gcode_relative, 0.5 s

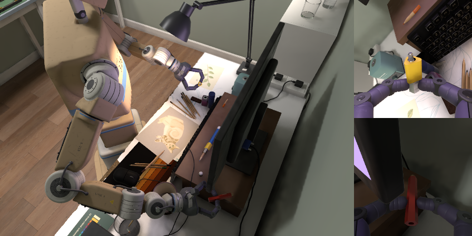R 290 -604 167, 93 -11 -35, -13 -99 -4, 11, tips 0 -15 129, 0 12 130. L 452 -54 151, 68 -44 -59, -73 -29 -62, 9, tips 0 14 130, 0 -12 131. Base. Camera 78 -846 1020, 18 58 -79, 94 -33 -3

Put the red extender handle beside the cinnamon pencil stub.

T1 G91 G1 X-11.8 Y88.1 Z11.9 A-2.7 B5.1 C0.5 S0.0
T1 M100 (index) 0.0 -1.5 -1.4
T2 G91 G1 X0.0 Y0.3 Z0.0 A0.0 B0.0 C0.0 S0.0
